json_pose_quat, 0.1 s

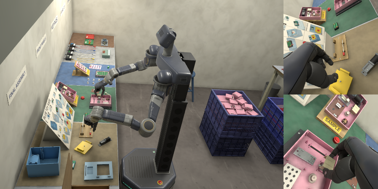R 486 -270 63, 0 0 -100, 100 2 0, 16, tips 15 26 124, 14 69 125, 6 45 63, -10 43 56, -22 42 51. L 508 285 162, 1 0 -100, -35 94 0, 11, tips 15 -28 124, 15 -66 125, 7 -43 74, -10 -40 66, -21 -39 60. Base. Camera 459 1558 1255, -16 -83 -53, -99 10 13
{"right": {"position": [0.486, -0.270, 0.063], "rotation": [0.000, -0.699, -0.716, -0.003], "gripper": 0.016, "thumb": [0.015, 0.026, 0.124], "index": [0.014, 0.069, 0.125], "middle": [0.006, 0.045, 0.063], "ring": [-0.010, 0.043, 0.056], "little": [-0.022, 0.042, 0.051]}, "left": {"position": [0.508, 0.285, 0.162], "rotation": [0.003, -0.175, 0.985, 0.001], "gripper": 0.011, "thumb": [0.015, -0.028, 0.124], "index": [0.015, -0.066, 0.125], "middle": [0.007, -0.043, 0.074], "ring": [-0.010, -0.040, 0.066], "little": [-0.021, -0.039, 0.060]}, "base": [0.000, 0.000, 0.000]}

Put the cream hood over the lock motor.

{"right": {"position": [0.487, -0.277, 0.050], "rotation": [-0.002, -0.705, -0.709, 0.000], "gripper": 0.001, "thumb": [0.016, 0.041, 0.121], "index": [0.017, 0.054, 0.121], "little": [-0.021, 0.041, 0.052]}, "left": {"position": [0.509, 0.285, 0.162], "rotation": [0.003, -0.175, 0.985, 0.000]}}
